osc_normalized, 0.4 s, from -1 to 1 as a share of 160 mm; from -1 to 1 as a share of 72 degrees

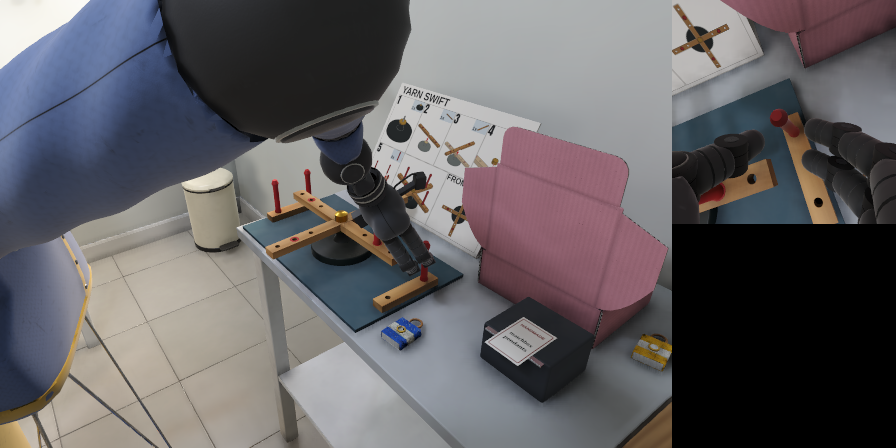R 767 -55 108, 51 22 -83, -2 -96 -27, 34, tips 0 -29 176, 15 27 178, -15 28 178. Base. Camera 462 -778 617, 19 84 -50, 97 -25 -4

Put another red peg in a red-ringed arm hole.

[0.008, 0.005, -0.043, 0.001, -0.001, 0.005, 0.56, 0.000, 0.000, 0.000, 0.000, 0.000, 0.000, 0.000, 0.000, 0.000, -0.001, 0.000, -0.001]
